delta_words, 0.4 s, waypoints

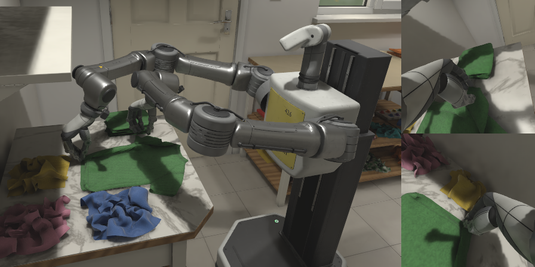R -351 630 952, 14 99 4, -94 15 -31, 0, tips 19 52 131, 19 61 136, 6 55 133, -11 53 131. L -172 604 1103, 0 100 1, 82 1 -57, 21, tips 16 -32 134, 25 -69 135, 7 -69 135, -11 -70 132. Base. Camera 1457, 2 49 87, 100 -5 0

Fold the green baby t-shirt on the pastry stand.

R right 0t502520489i502478491m500496498 L right 31 up 6 near 5 cw 12 open 8t499505500i500495500m500495500r500495500 B500500500
